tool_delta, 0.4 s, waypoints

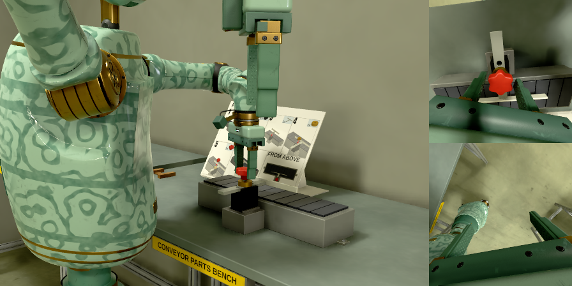R 53 52 568, 0 100 0, 2 0 -100, 110. L 82 294 1223, 1 100 0, -42 1 91, 55. Base. Camera 442, 0 18 98, 100 -2 0

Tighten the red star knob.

R500500500 L500499501500500393500 B500500500
